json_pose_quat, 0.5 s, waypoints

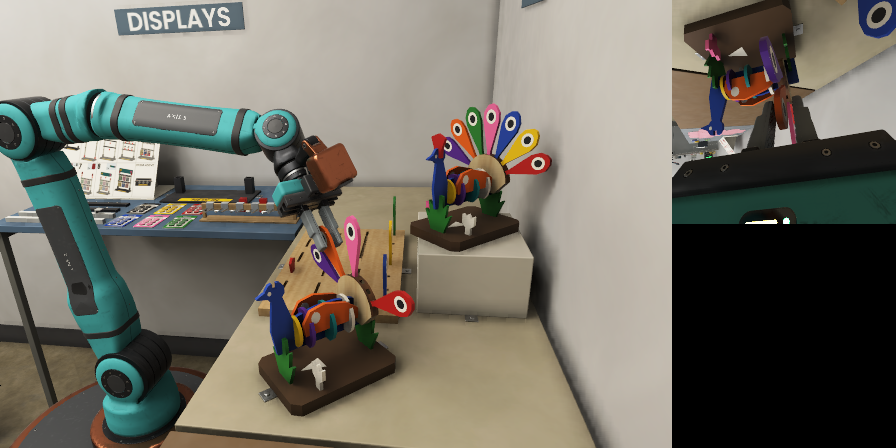R 493 -330 1039, 22 -66 -72, 95 32 0, 22. Camera 332 -1068 1351, 22 91 -35, 97 -24 -4
{"arm": {"position": [0.493, -0.330, 1.039], "rotation": [0.305, 0.541, 0.753, -0.218], "gripper": 0.022}}

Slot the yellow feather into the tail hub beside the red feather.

{"arm": {"position": [0.482, -0.259, 1.102], "rotation": [0.301, 0.554, 0.743, -0.224]}}
